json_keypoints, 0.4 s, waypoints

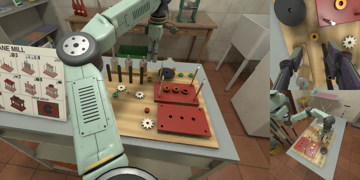R 771 -194 176, 0 1 -100, -89 45 0, 46. Base. Head -10 45. Camera 236 -14 493, 70 -12 -70, -17 -99 0
{"arm": {"points": [771.2, -195.7, 296.1, 800.8, -209.3, 175.9, 741.7, -179.4, 176.2]}, "base": [0.0, 0.0, 0.000], "head": [-0.168, 0.781]}

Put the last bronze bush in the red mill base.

{"arm": {"points": [775.7, -191.9, 163.0, 805.0, -206.9, 43.0, 746.2, -176.4, 43.1]}, "base": [0.0, 0.2, 0.000]}
